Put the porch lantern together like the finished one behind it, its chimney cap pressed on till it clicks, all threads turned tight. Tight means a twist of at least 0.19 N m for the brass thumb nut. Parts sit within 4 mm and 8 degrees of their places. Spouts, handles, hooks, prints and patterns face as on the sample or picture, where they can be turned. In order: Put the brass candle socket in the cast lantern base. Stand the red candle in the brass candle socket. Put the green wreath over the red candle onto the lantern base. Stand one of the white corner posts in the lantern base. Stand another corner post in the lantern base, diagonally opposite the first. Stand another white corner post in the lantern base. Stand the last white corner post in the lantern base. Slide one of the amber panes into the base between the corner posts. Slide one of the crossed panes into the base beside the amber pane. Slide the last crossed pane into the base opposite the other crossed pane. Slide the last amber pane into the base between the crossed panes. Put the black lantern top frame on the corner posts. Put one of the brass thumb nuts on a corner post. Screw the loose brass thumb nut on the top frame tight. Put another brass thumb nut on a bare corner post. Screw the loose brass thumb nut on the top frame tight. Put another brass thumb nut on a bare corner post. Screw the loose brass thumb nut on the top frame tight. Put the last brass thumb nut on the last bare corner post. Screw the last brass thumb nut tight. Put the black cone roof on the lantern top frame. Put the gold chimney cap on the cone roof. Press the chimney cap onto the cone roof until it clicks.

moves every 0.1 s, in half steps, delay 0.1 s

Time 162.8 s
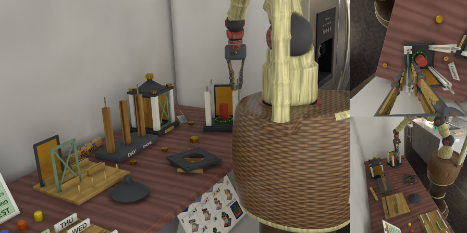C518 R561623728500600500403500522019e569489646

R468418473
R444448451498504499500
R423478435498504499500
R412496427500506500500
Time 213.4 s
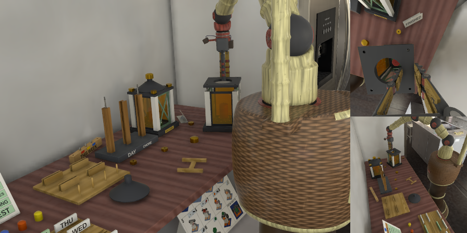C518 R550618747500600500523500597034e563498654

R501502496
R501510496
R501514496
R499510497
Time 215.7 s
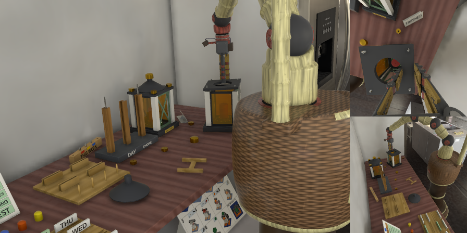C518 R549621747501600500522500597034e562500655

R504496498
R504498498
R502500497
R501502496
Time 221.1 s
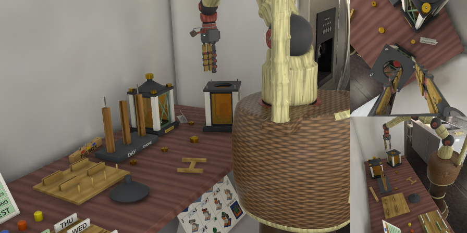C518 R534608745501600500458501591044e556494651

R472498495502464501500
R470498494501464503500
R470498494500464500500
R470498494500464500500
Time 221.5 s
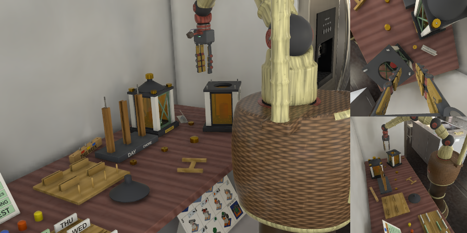C518 R527608745500600500435500576044e553495651

R470498494500464500500
R470498494500464500500
R471498492500464500500
R473498493500464500500
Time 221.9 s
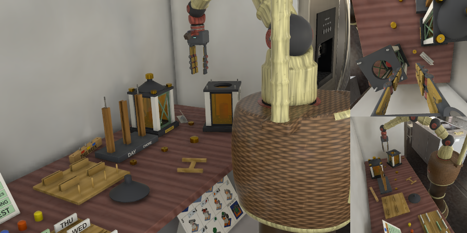C518 R521609744501600500417501555044e549497651

R470500494500464500500
R470500494502464501500
R470500494502464501500
R471502492500464500500
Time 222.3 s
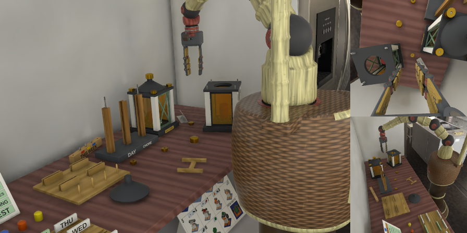C518 R514609744500600500405500530044e546498651

R471510492500466500500
R472530495500468500500
R476554496500472500500
R488580496500482500500
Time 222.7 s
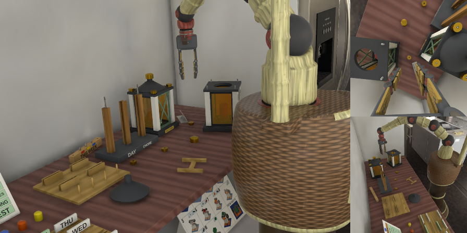C518 R508615743501600500400501505044e542502651

R498596496
R501602496
R501602496
R501598496
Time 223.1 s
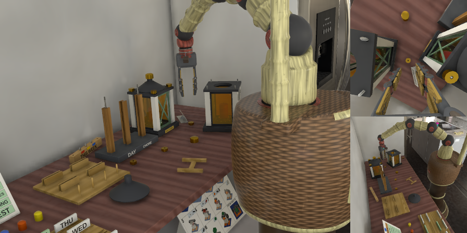C518 R507636743501600499400501500044e540514656

R499590497
R501566496
R501542496
R501516498
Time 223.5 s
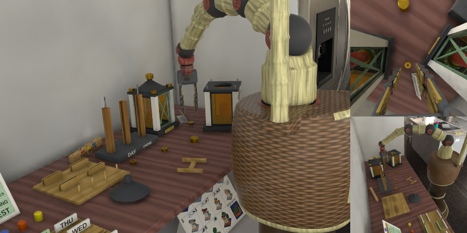C518 R507654743501600499400501500044e538528659

hold
hold
hold
R501496496
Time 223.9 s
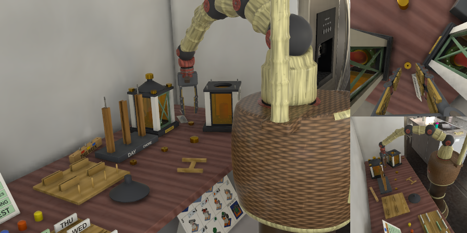C518 R507656743501600500400501500044e538530659

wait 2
R504512498
R507530500
R506548499
R503552499
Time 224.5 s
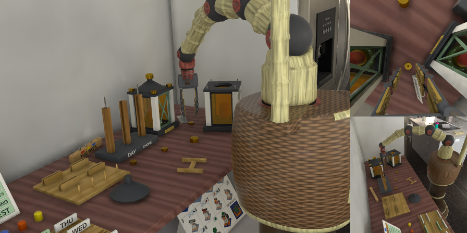C518 R507660743501600499400501500044e538533660

R501544496
R501528496502500501500
R499510497
hold
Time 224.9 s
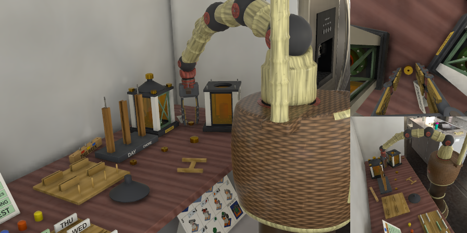C518 R507670744500600499400500500044e538541661

hold
R501496496500500500469
hold
hold
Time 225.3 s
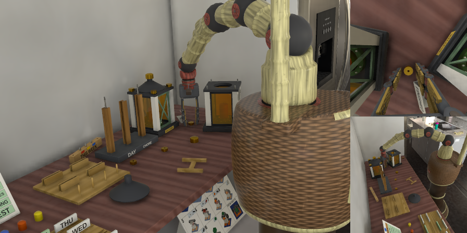C518 R508670744500600500400500500044e538542661

hold
hold
hold
hold
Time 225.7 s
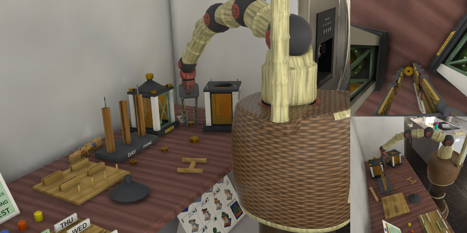C518 R507670744500600500400500500027e538542661

hold
hold
hold
R502492497
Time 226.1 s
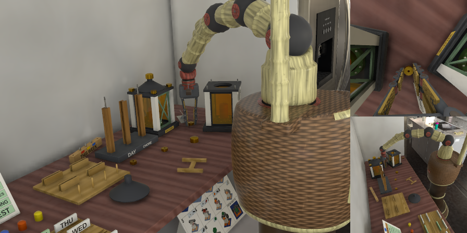C518 R507670744500600500400500500026e538542661

R502476497
R501456496
R499432497
R501416496
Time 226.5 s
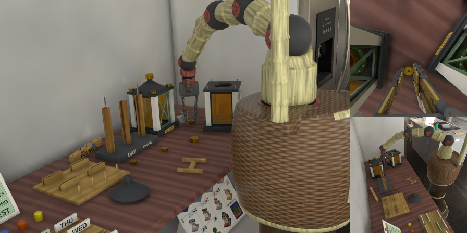C518 R508666744500600500400500500026e538538661

R501406496
R501406496
R501408496
R501408498
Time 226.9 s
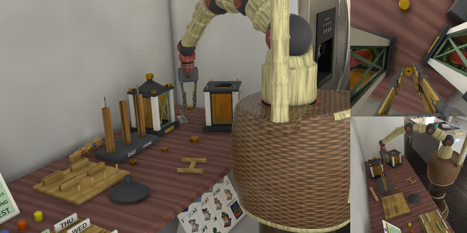C518 R508648743500600500400500500026e539523658

R501408498
R501408496
R501406496
R502410497500496500500
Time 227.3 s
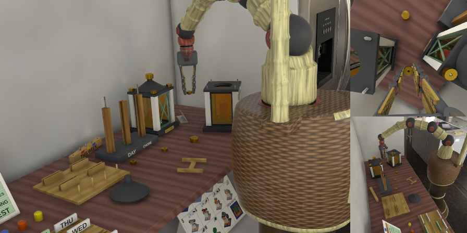C518 R508629743500600500400500500026e541511655

R508430498500482500500
R516454499498470499500
R520474502498464499500
R519482504500464500500
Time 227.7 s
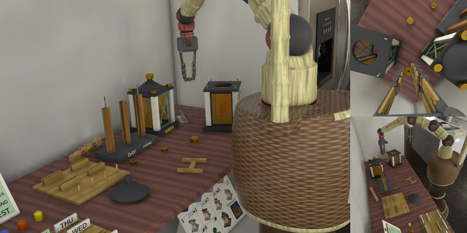C518 R509615744500600500401500488026e542503652

R518490503500464500500
R517492500500464500500
R517494500500464500500
R517494500502464501500
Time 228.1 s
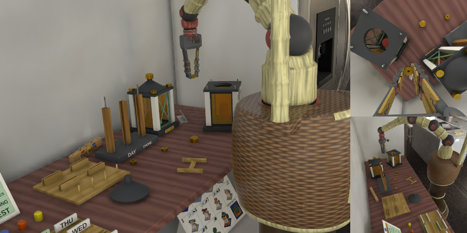C518 R513613745500600499408500461026e545502653

R519496501503464499500
R519498501501464498500
R519496501500464500500
R519496501500464500500
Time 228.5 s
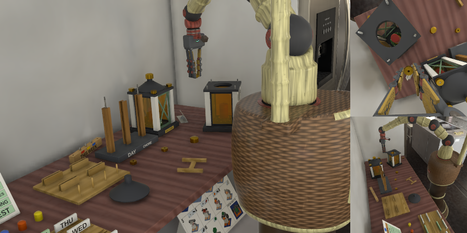C518 R517613746500600500422500438026e546501653

R519496501500464500500
R517498500500464500500
R517496500500464500500
R519496501501464498500
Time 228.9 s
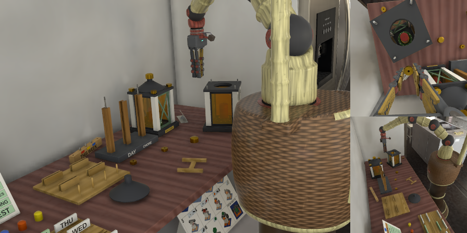C518 R521613747500600500442500419026e549501654

R519496501501464498500
R519498501500466500500
R519498501500466500500
R516496501500464500500
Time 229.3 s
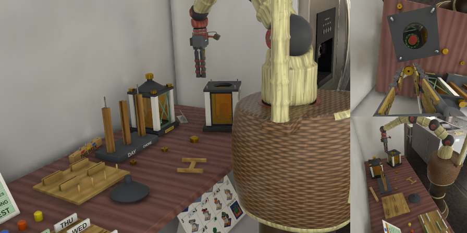C518 R525613748500600500466500406026e550502654

R516496501500464500500
R519496501500464500500
R519496501502464501500
R517496500502466501500
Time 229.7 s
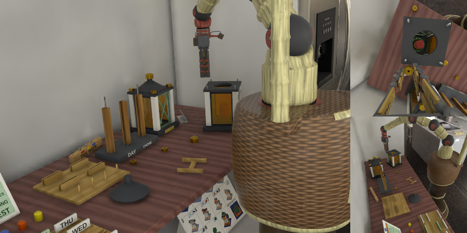C518 R528614749500600499492499400026e552502655

R514496497500472500500
R511496498501480498500
R506496499501486498500
R504496498500492500500
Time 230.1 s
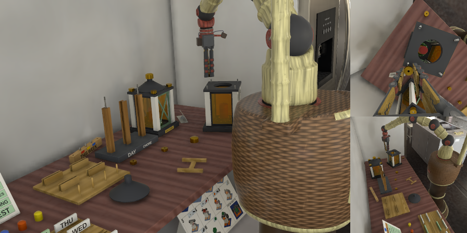C518 R532614750500600500514500401026e554502655

hold
hold
hold
hold
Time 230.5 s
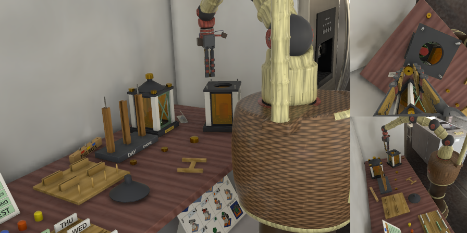C518 R532614750500600500517500401026e554502655

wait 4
R505498496
R511502498
R513504499
R511502498
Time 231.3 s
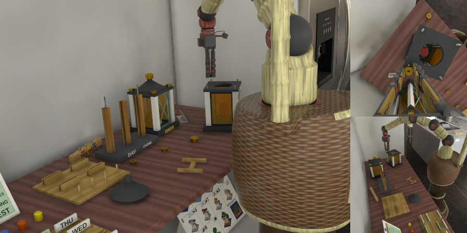C518 R533615750500600500517500401026e555502655

R507502497
R502502497
R498504496
R498502496
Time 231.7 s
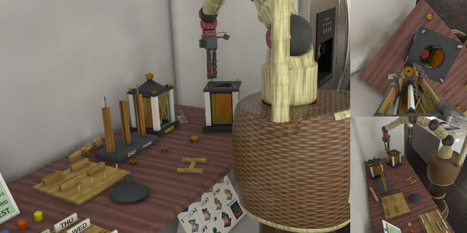C518 R534616751500600500517500401026e555503656

R501504496
R502504497
hold
hold
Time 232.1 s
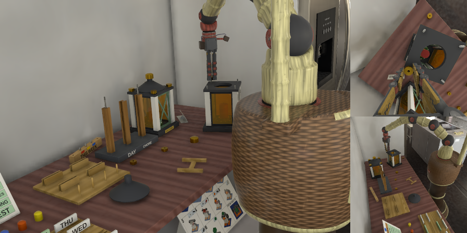C518 R534618751500600500517500401026e555504656

hold
R499498497
R499502497
R499506497
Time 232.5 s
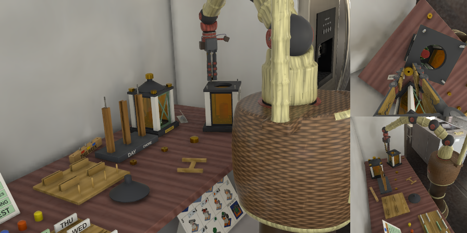C518 R535618751500600500517500401025e555504656

R499506497500506500500
R499502497500544500500
R499498497500586500500
R499498497500604500500
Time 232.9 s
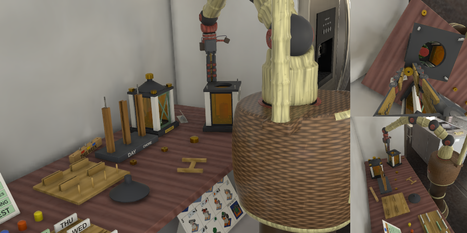C518 R535620751500600499495499400025e555505657

R499498497500608500500
R499498497500610500500
R499498497500610500500
R498498499500608500500
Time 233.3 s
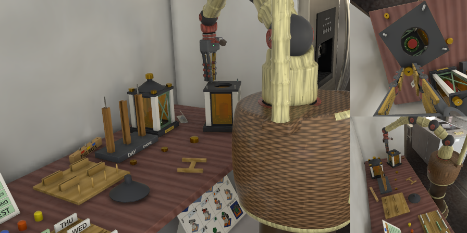C518 R535620751500600499424500434025e555505657

R498498499502608501500
R498498499502608501500
R498498499502610501500
R498498499502610501500
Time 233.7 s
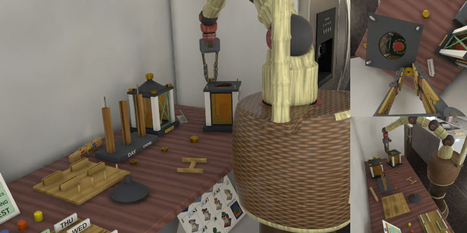C518 R535620751500600499400500509025e555506657

R499498497500608500500
R499498497500608500500
R499498497502610501500
R499498497502610501500
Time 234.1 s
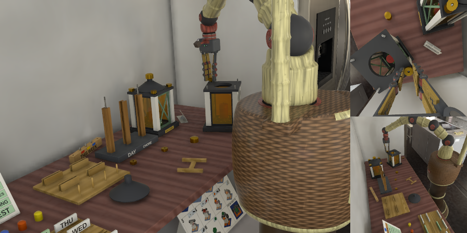C518 R534620751500600499438501578025e555506657

R499498497500608500500
R499498497500608500500
R499498497500608500500
R499498497500608500500
